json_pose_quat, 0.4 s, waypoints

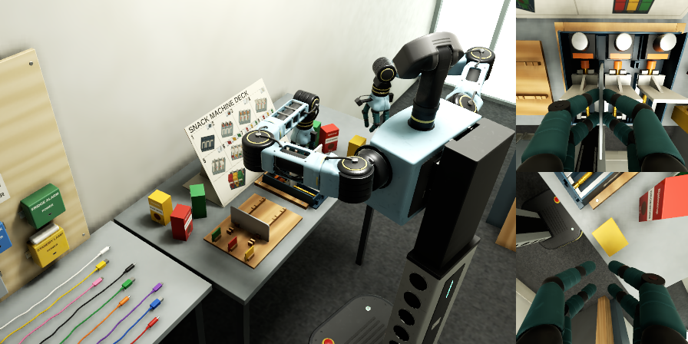R 362 -271 965, 0 0 -100, 92 -39 0, 16, tips 18 -16 131, 19 16 131, -19 16 131, -19 -16 131. L 437 22 922, 0 0 -100, 20 -98 0, 0, tips 19 6 130, 19 -8 131, -19 -8 130, -19 6 130. Base. Camera -464 1039 1948, 58 -52 -63, -67 -75 1
{"right": {"position": [0.362, -0.271, 0.965], "rotation": [0.001, -0.834, -0.552, 0.000], "gripper": 0.016, "thumb": [0.018, -0.016, 0.131], "index": [0.019, 0.016, 0.131], "middle": [-0.019, 0.016, 0.131], "ring": [-0.019, -0.016, 0.131]}, "left": {"position": [0.437, 0.022, 0.922], "rotation": [0.000, -0.995, -0.101, 0.000], "gripper": 0.000, "thumb": [0.019, 0.006, 0.130], "index": [0.019, -0.008, 0.131], "middle": [-0.019, -0.008, 0.130], "ring": [-0.019, 0.006, 0.130]}, "base": [0.000, 0.000, 0.000]}

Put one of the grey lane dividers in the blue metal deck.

{"right": {"thumb": [0.018, -0.017, 0.131], "ring": [-0.019, -0.017, 0.131]}, "left": {"position": [0.438, 0.023, 0.917], "rotation": [0.007, -0.995, -0.101, 0.000], "gripper": 0.001, "thumb": [0.019, -0.012, 0.120], "index": [0.019, 0.023, 0.111], "middle": [-0.019, 0.021, 0.112], "ring": [-0.019, -0.022, 0.112]}}
